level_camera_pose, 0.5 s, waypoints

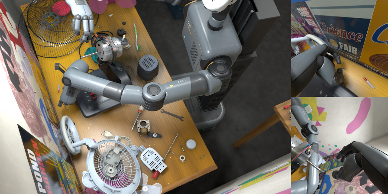R -194 864 585, -20 81 -55, 56 -36 -75, 39, tips 17 19 124, 26 75 124, 6 75 124, -13 41 67. L -336 1282 517, -29 92 26, 22 -20 95, 5, tips 17 -31 108, 25 -61 109, 6 -44 75, -13 -40 67. Base. Camera 1384, 3 93 38, 100 -4 0
R452716396480581445556464425039t500500500i500500500m500500500r500500500 L416820379471592526522480595005t500500500i500500500m500500500r500500500 B500500500

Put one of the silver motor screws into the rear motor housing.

R452716396480581445556464425040i500499501r500500501 L413846376470594516509487599005m500500501
